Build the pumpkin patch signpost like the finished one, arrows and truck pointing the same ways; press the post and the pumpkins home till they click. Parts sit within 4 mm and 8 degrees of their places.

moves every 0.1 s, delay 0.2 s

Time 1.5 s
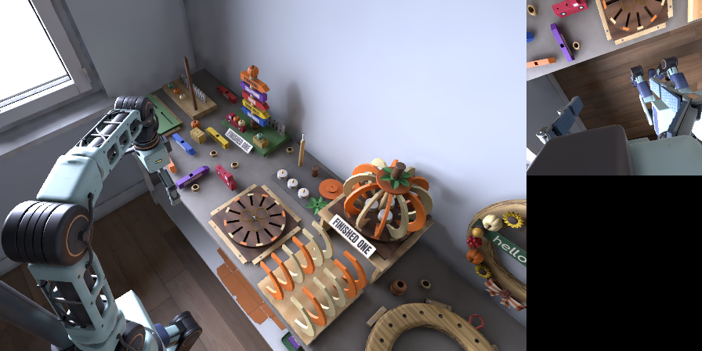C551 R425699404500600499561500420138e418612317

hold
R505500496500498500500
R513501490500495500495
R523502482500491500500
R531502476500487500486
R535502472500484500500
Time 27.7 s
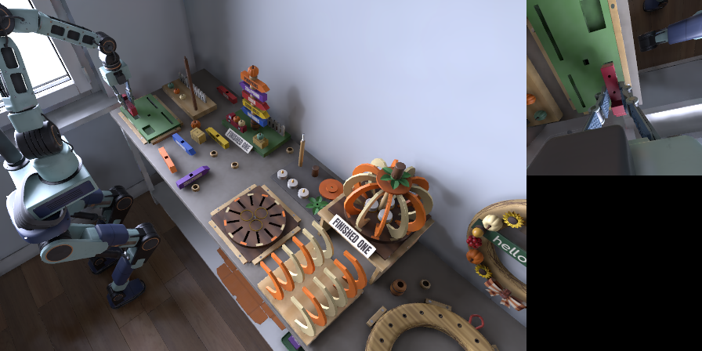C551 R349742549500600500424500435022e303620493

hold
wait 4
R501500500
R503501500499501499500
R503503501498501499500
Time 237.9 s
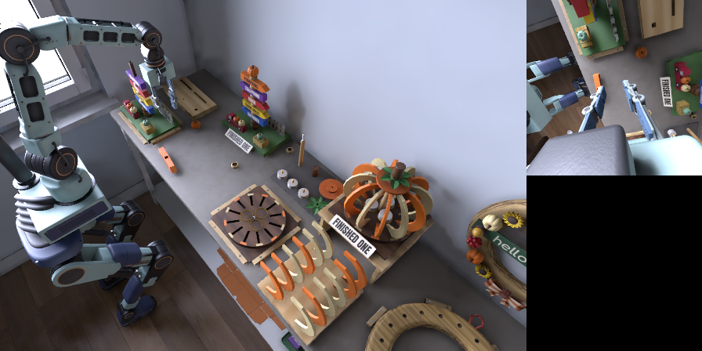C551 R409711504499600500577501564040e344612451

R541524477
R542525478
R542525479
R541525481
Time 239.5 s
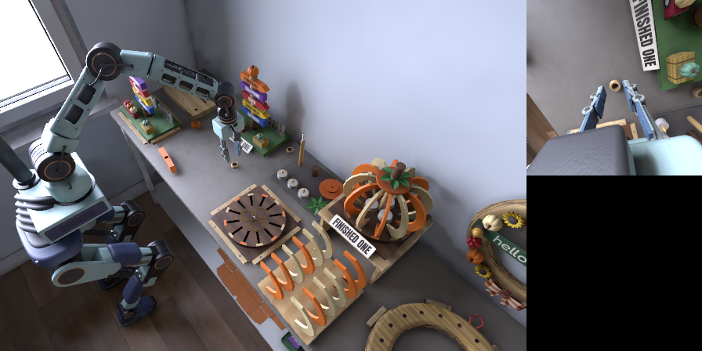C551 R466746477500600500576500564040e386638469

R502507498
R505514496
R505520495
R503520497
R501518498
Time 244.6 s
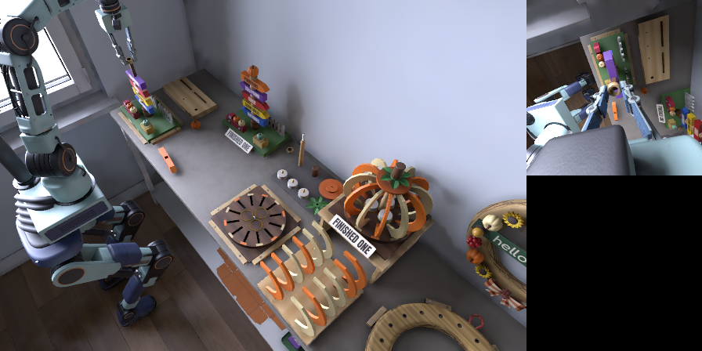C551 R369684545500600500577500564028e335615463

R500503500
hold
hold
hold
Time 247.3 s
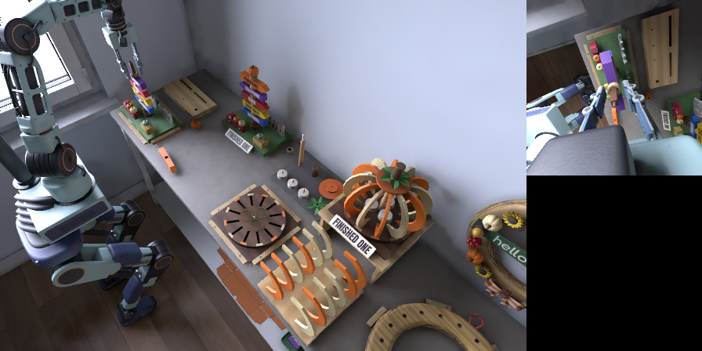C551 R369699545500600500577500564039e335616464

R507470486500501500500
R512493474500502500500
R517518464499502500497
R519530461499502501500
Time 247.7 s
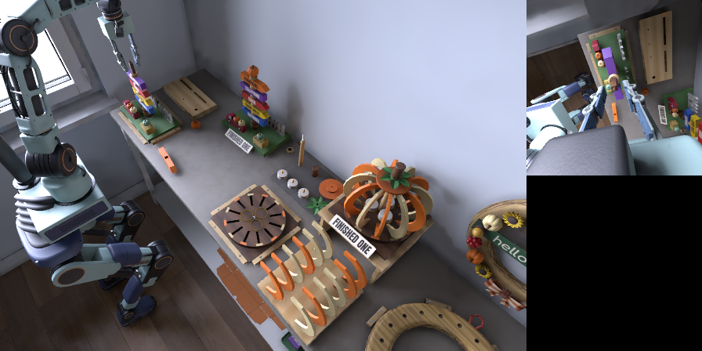C551 R370688542500600500577500564039e335614460

R519533460500502500496
R519533461500502500500
R518534463500502500500
R518537464500503500500
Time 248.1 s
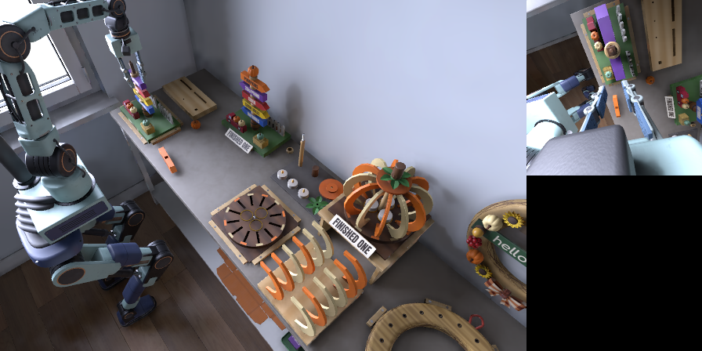C551 R378699526500600500579500561035e337611449

R516536465
R516537465499502499500
R517539465499503499500
R517540467
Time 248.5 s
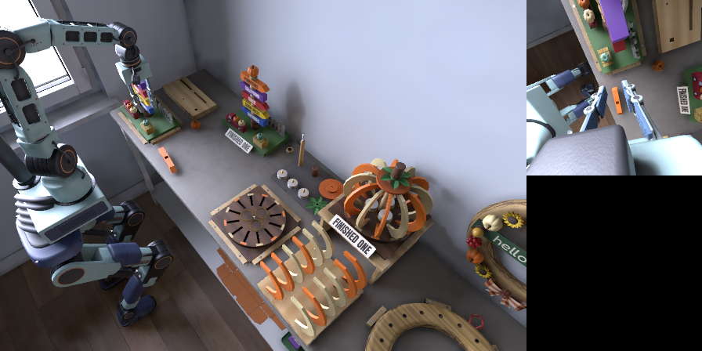C551 R386715510499600501581500559035e338610443

R515539469500502500500
R514538469500503500500
R514534472
R511526479500501499500
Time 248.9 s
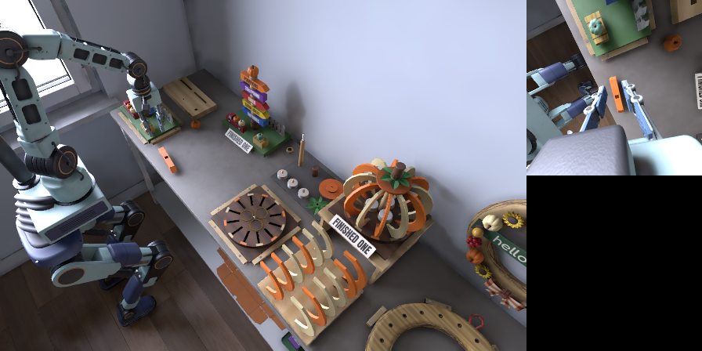C551 R393732494499600500583500556035e340611445

R507518486500501499500
R503508493
hold
hold
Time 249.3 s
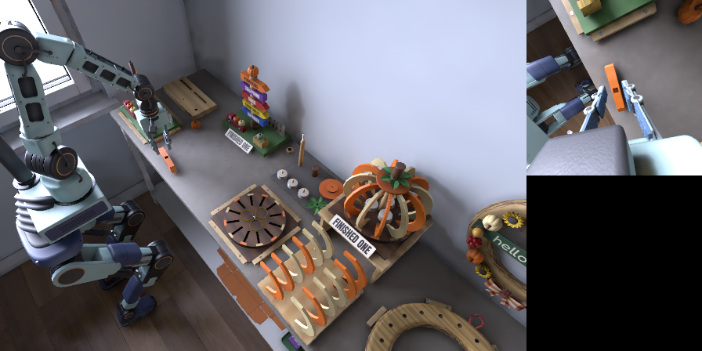C551 R398744485500600501584500554035e344612450

hold
hold
R502507497e501502509
R504514494
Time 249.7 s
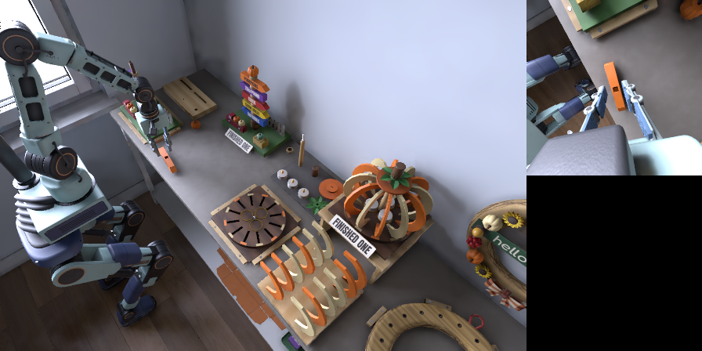C551 R398745484500600500584500554035e344612451

R504518495
R503519496
R502518498
R501513500
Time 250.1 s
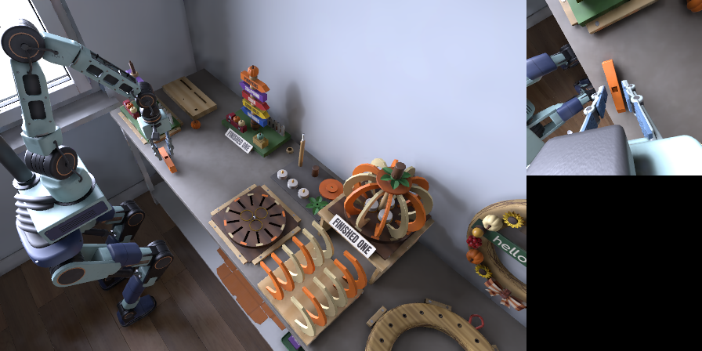C551 R399750482500600500584500554035e347614455

R500507500
hold
hold
R500500500499500500474
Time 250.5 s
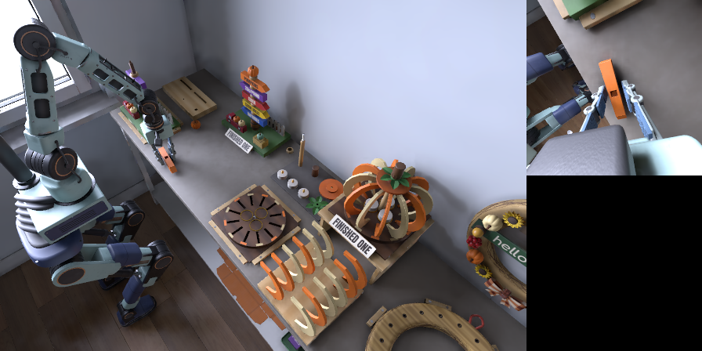C551 R400756482500600500584500554035e350616460

hold
R500500500500500500500
hold
hold
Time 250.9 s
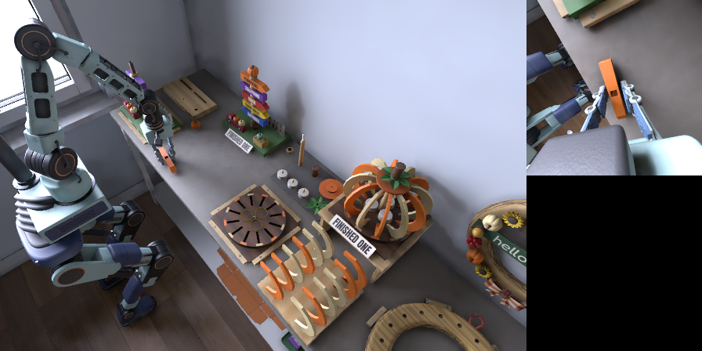C551 R400756482500600499584500554026e350616460

hold
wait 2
R499490501
R498479502
R494469507
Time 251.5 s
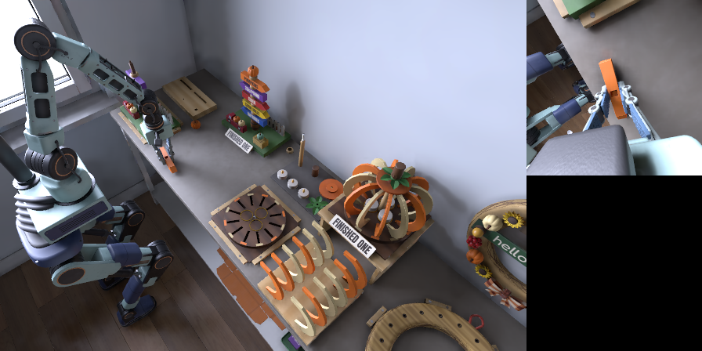C551 R400756481500600500584500554021e350616460

R488464513
R482461519
R479462523
R478463524
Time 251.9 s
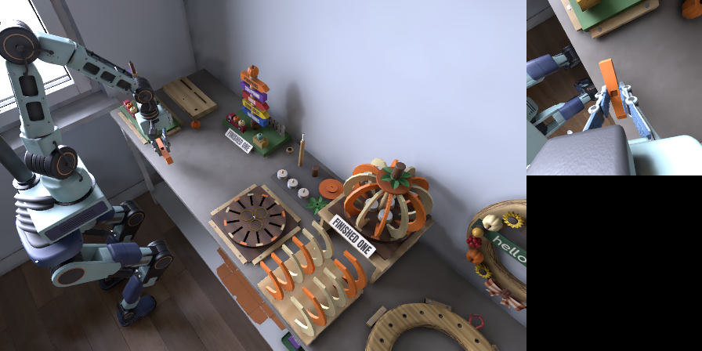C551 R397743485500600500584500554021e343612450

R477462526
R477463525
R478463525
R478462526
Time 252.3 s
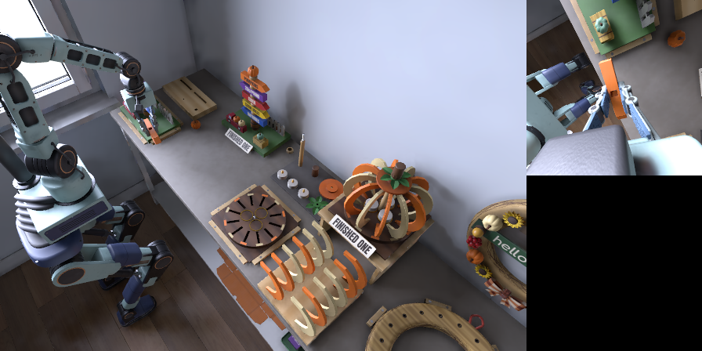C551 R387726495501600500584500554021e338610438

R478463526
R478464527
R480464527500499501500
R481464529
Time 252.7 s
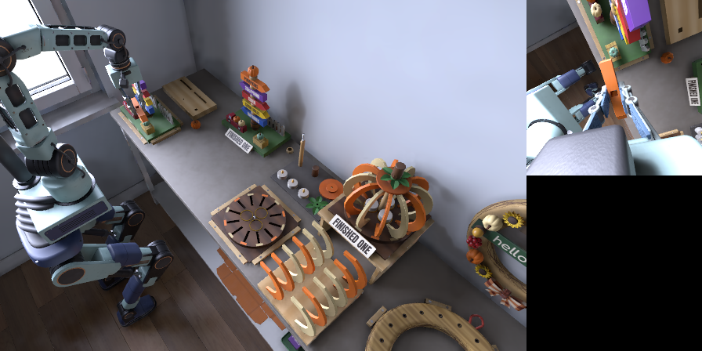C551 R377710507501600500585500553021e336609434

R483464530500499501500
R485465532500498500500
R489466535500497500500
R496470540500495500500
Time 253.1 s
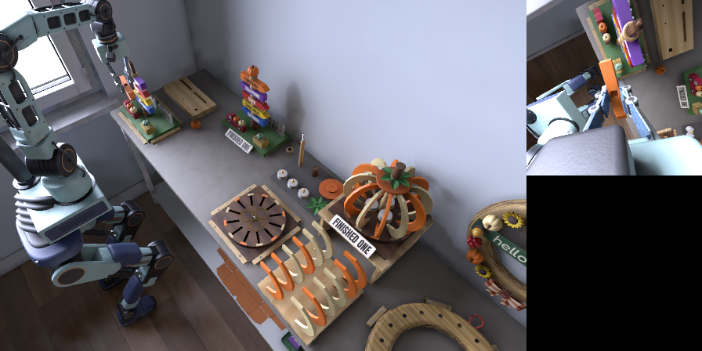C551 R369694519500600499584500554021e336609439

R503476541500494500500
R507485539501494500500
R509495533501495500500
R507506520500497500500
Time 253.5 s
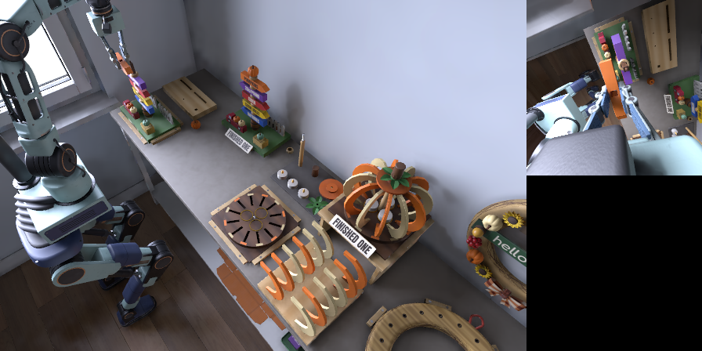C551 R366680536500600499580501560021e336612454

R502514506
R500511500
R500507500
R501505500
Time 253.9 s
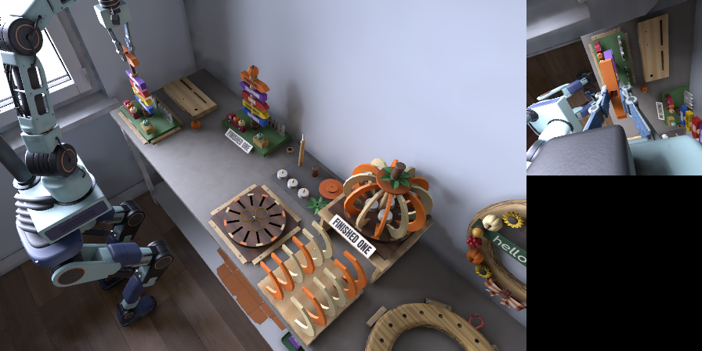C551 R369681545500600498577501564021e337615464

R500504500
R500504500
R500505500
hold
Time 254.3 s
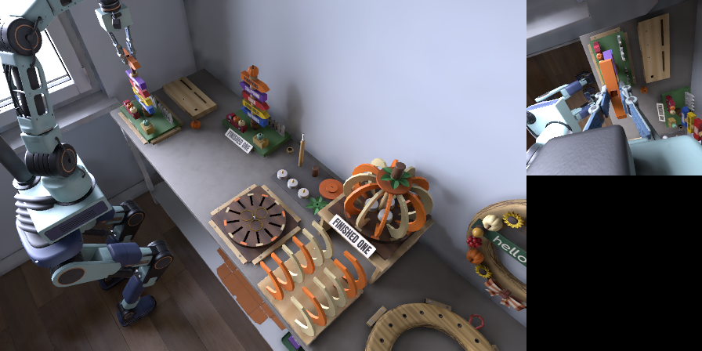C551 R369684545500600499577500564021e337615463

hold
hold
R500507500
R500515500
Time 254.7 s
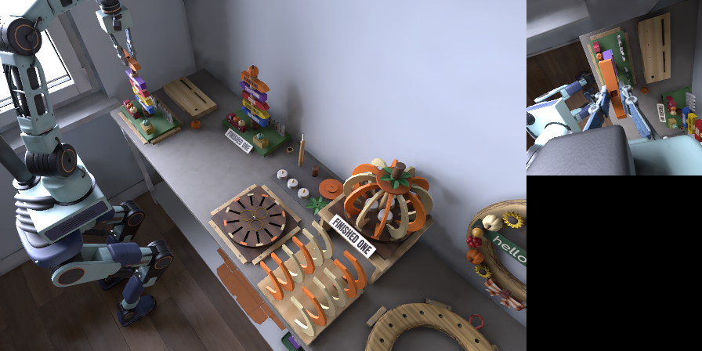C551 R369685545500600499577500564021e337615463

R500519500
R500519500
R500516500
R500511500
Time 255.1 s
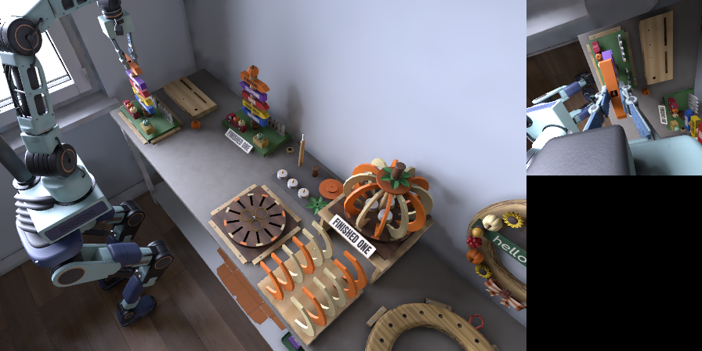C551 R369691545500600499577501564021e337615463

hold
hold
R500501500
hold
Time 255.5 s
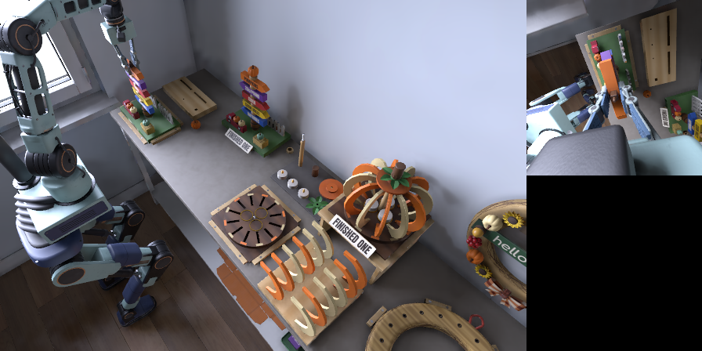C551 R369696545500600499577500564021e337615464

R500501500500500499510
hold
hold
hold
hold
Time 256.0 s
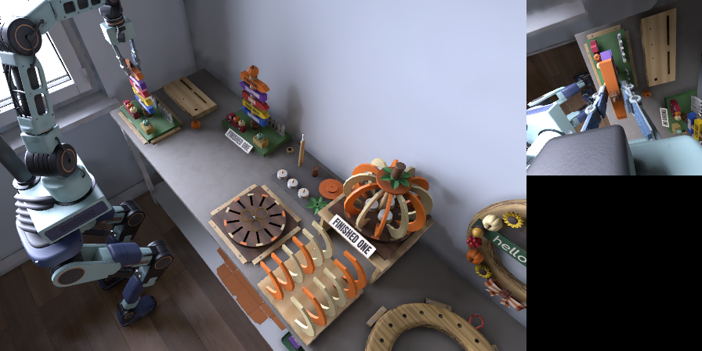C551 R369696545501600499577500564031e337615463

hold
R500489500
R501477499
R503467497
R508464493500502500500
R520481482501506499500
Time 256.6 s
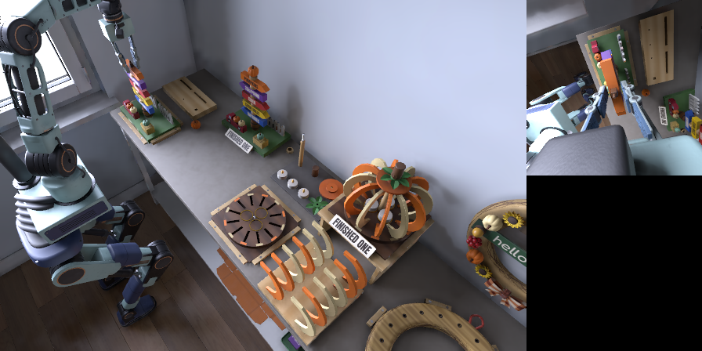C551 R369691545501600499577499564031e337615463

R533500470503510497500
R538511466503512497500
R538512465503512497500
R538513466503511497500
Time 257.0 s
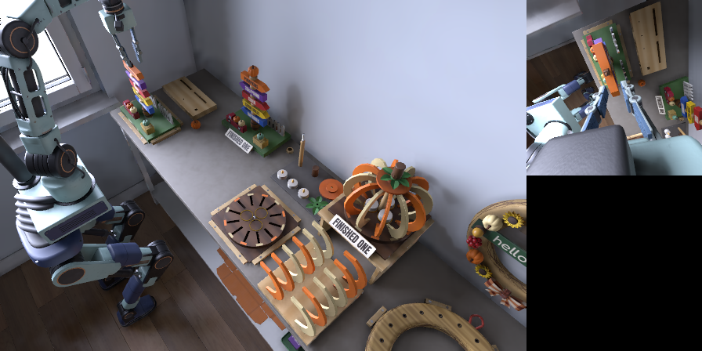C551 R377683538503600501582496557031e338613456

R537513466504511497500
R538513466504512497500
R538512466504512497503
R538512466504511497500
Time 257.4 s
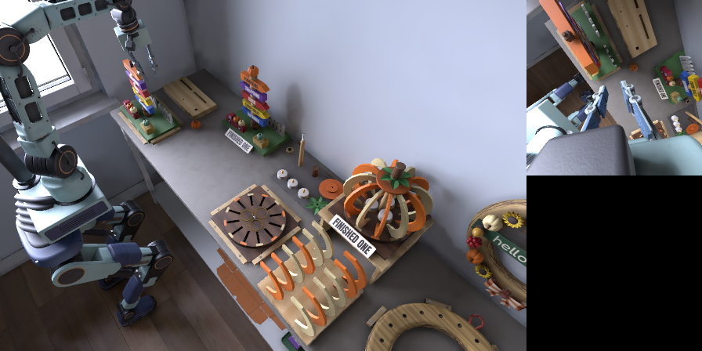C551 R394688523508600506591490541031e339611445

R537512466504511497500
R538513466504512498500
R538512467504512498500
R539513468504511498500
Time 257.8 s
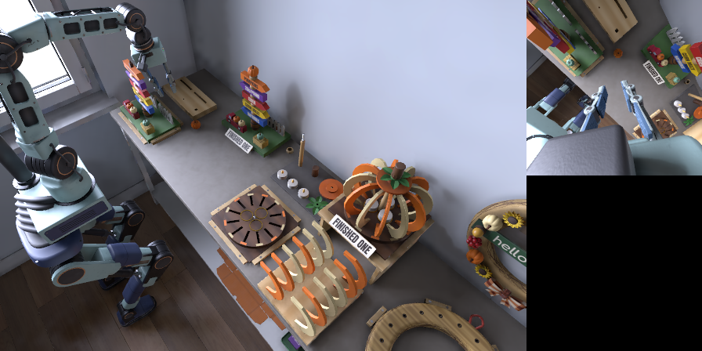C551 R411694507513599511596484524034e339610439

R540514469505511498500
R541515472505512497500
R541516474505513497500
R543516476506513498500e517505521
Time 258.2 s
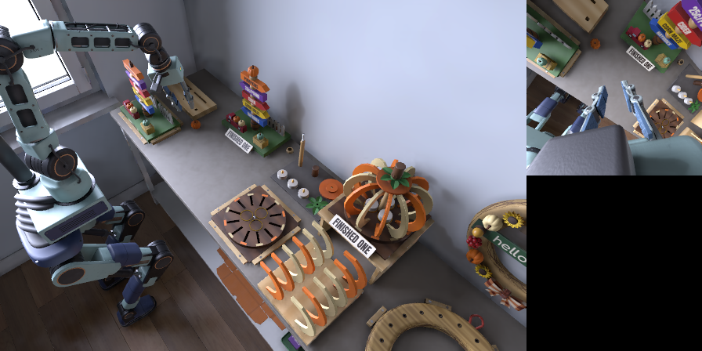C551 R428699493517597515598482506034e342610439

R545517478506512498500e522508524
R545518483506512498500
R545519485507513498500
R547521489507513499500
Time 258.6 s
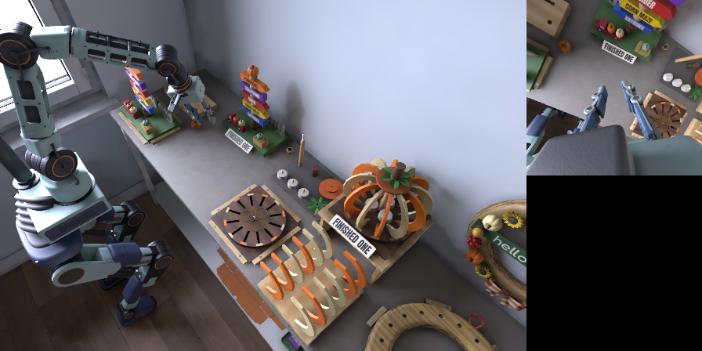C551 R448707482523595520597479485034e350612448

R548521492507513499500
R547522497508513498500
R546522501508513498500
R546523505508512499500
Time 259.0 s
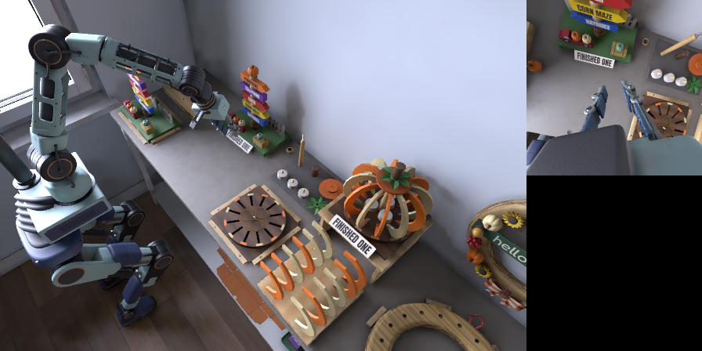C551 R468716476528593524591481464034e366620456

R547524509508512499500
R545524513509512499500
R544524517509512500500
R544524520509511500500e533536509
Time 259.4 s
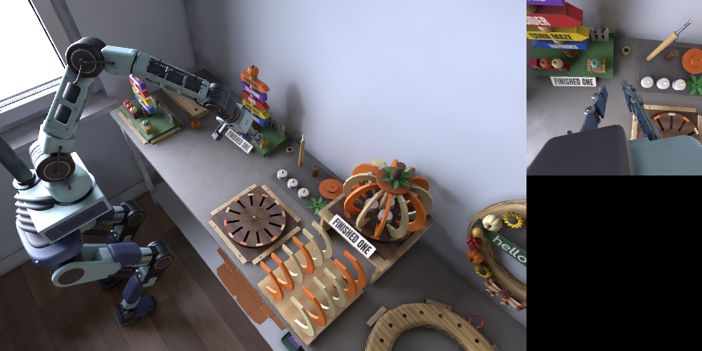C551 R489727477534589529583486446034e383630460

R542524522508510499500
R539523523508510499500
R534520522507509500500
R526515519506507500500
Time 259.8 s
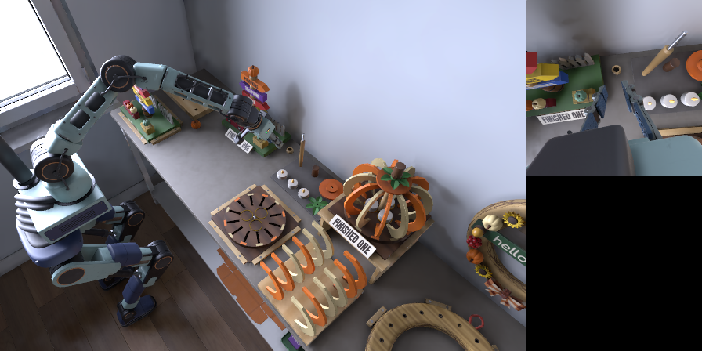C551 R508738485539586533572494431034e398646464

R516510514504504499500
R508503509
hold
R500499501501500500500
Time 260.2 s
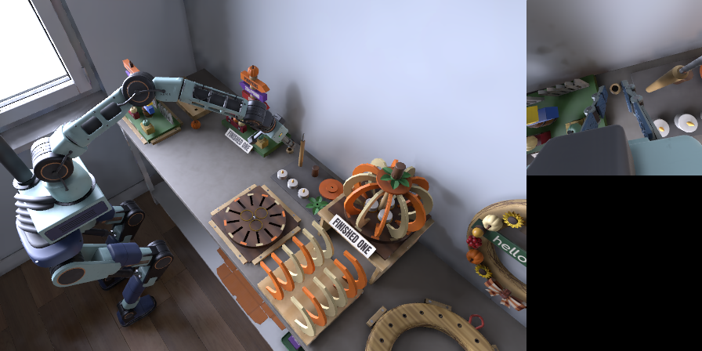C551 R519745492542583535565500424034e406659464

hold
R500500500
hold
hold
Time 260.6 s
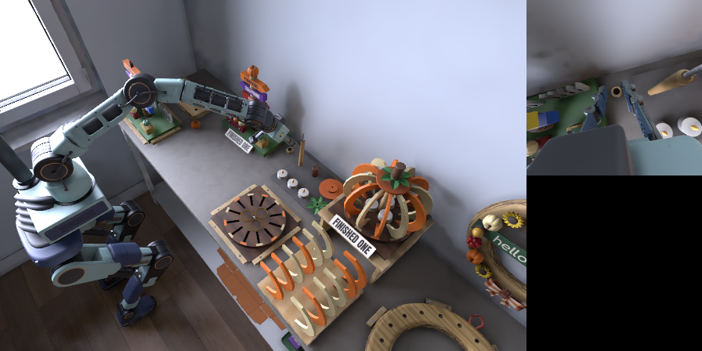C551 R520745493543583536564500424034e406660464

R500507500
R500515501
R501521502
R501520502
R502517501
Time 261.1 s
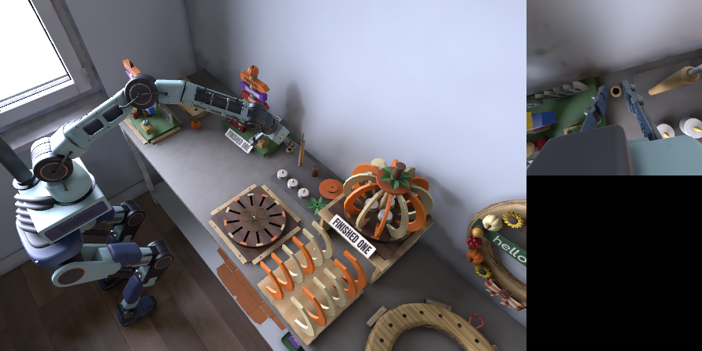C551 R520748493543583536565500424034e407661464

R501512501
R500507501
R500502501
hold
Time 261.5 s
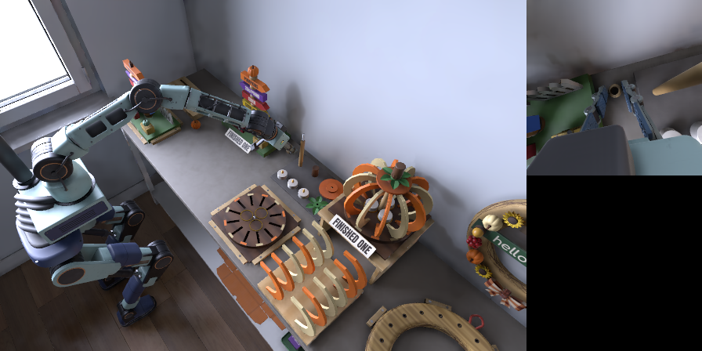C551 R521756494543583536565500424034e409665464

R500500500500500500482
hold
hold
hold
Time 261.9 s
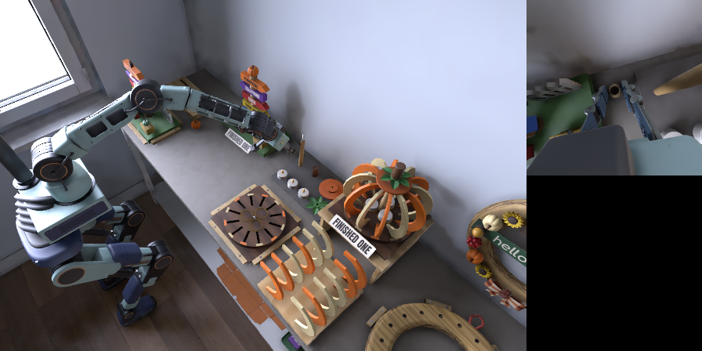C551 R521756494543583536565500424030e409665464

hold
hold
Re499503506
hold
Re498505509
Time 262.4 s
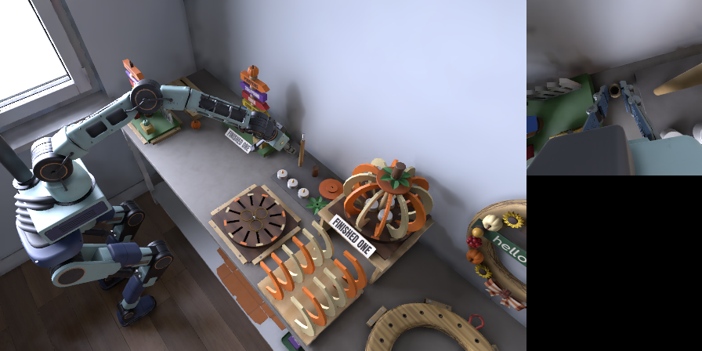C551 R521756494543583536564500424028e409665464

R500497500
R500489501
R497477499e492489505
R488466499e485476506
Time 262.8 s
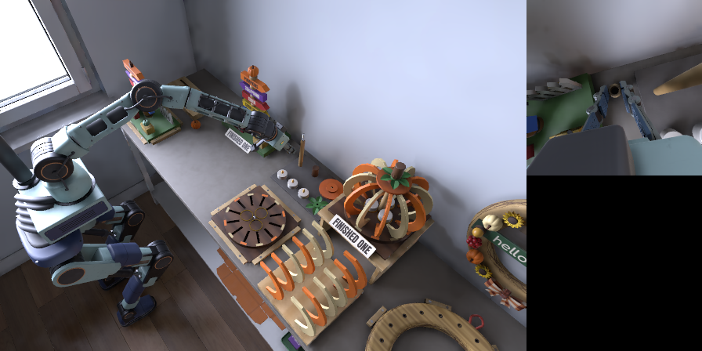C551 R520756494542583536565500424028e408667467

R479459500e477464505
R472457499e472460505
R468461499
R466462499
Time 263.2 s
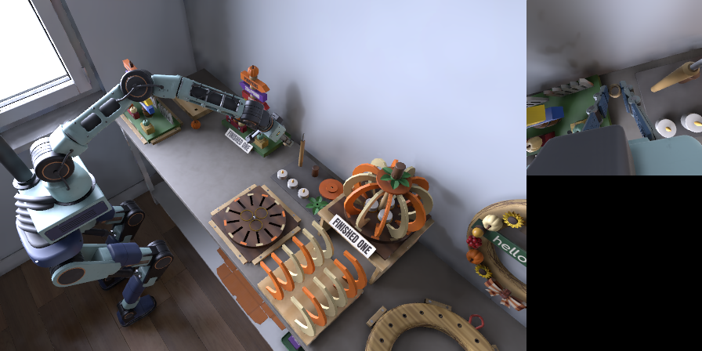C551 R516742494543582536564500423028e402656469

R466461499
R466461499
R466461499
R467461499
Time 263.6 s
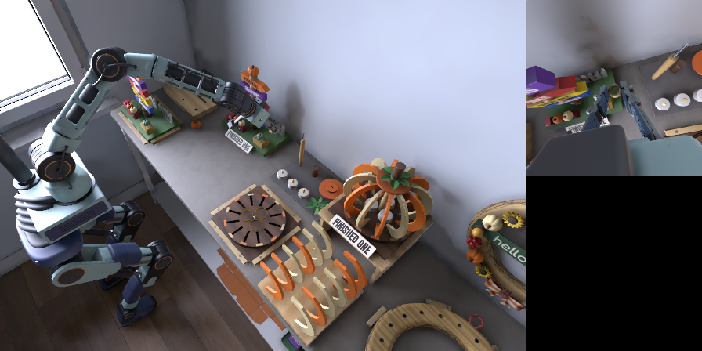C551 R502724493544582536564500423028e387639470

R467461498e465476493
R466461498
R465460499
R466460499
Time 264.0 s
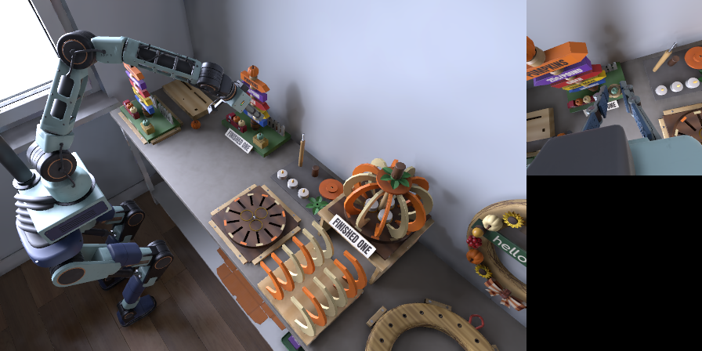C551 R487707492543582536564500423028e371626466

R467462500
R465463501
R462464503
R461467505
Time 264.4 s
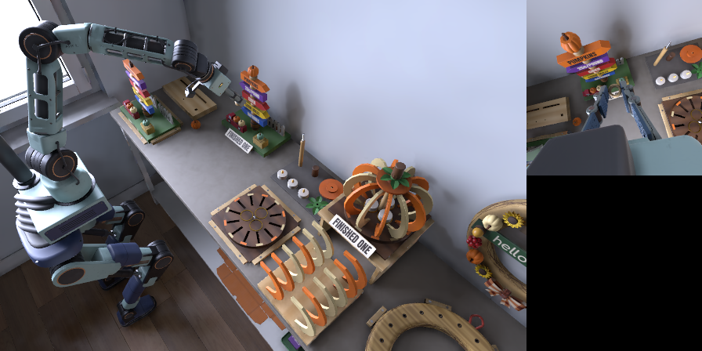C551 R472689492544582536564500423028e355616458

R459469506499500502500
R458472508
R458475511e493498439
R456478514e496502445
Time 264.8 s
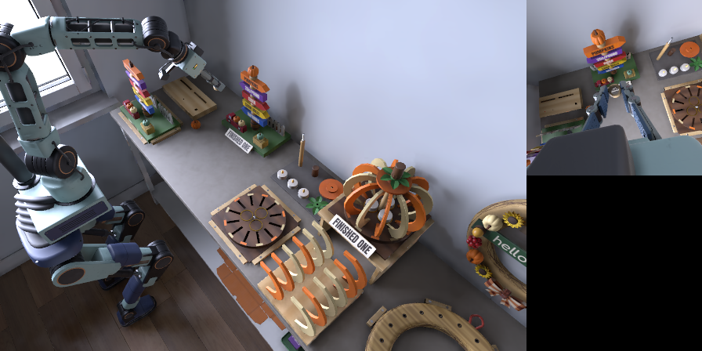C551 R454674494543583536564500423028e341610439

R454480516500500500500
R453485518
R453489521
R454495524
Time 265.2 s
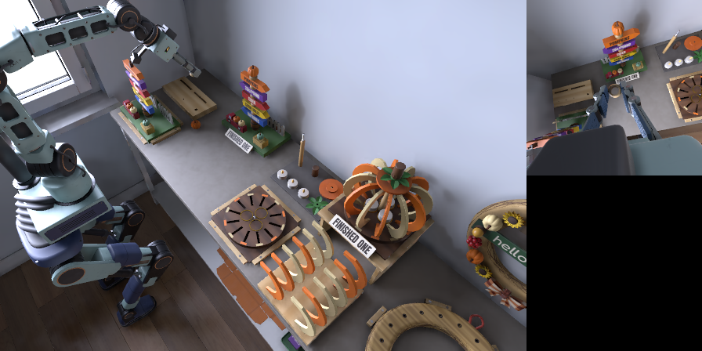C551 R435664500543583536564500423028e339610417

R455500525
R456503526
R456506527e499500502
R458510529e501499506
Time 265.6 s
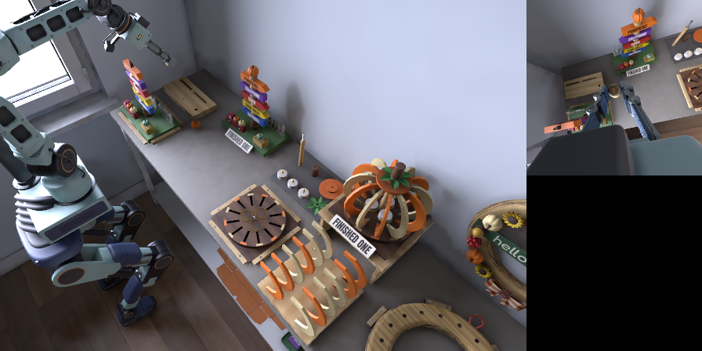C551 R415661510543583536564500423028e335611411

R458513530
R460515530
R461516530
R462519530
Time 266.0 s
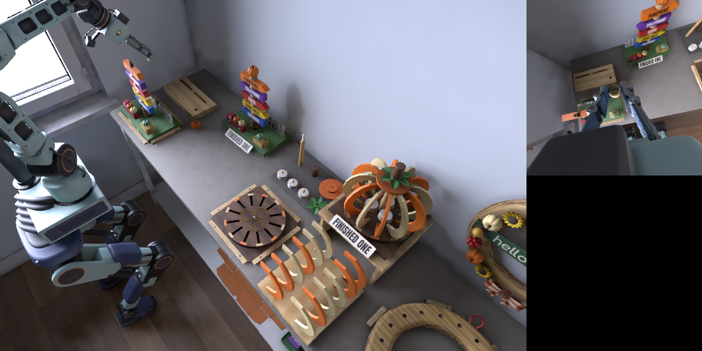C551 R396666523543583536564500423028e335611414

R463519530500500500500
R466518528
R469516525
R477512519
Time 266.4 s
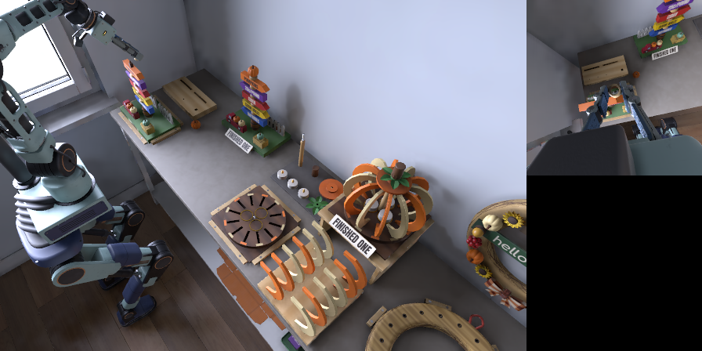C551 R379673536543583535564500423028e334609423

R485507512
R494503505
hold
hold
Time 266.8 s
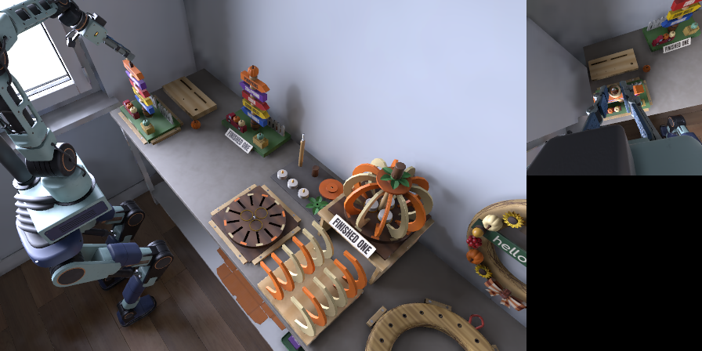C551 R368679544543583535564500423028e333609431

hold
hold
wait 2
R500506501
R500510501
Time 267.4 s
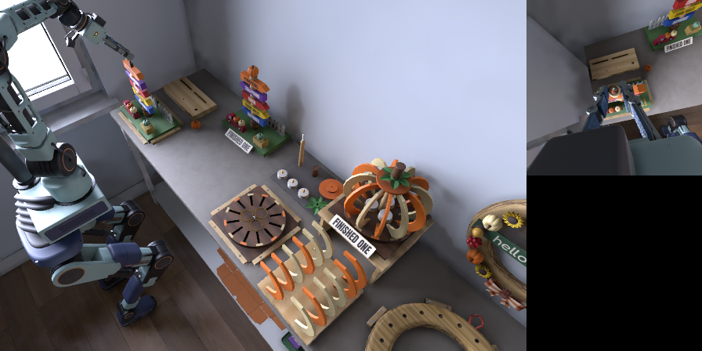C551 R368679544543583536564500423028e333609431

R500510501
R500506501
R500505500
R500505500
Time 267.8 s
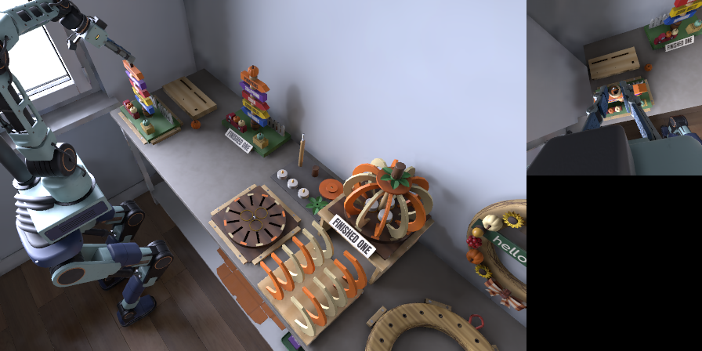C551 R368682545543583536564500423028e333609432

R500505500
R500505500
hold
hold
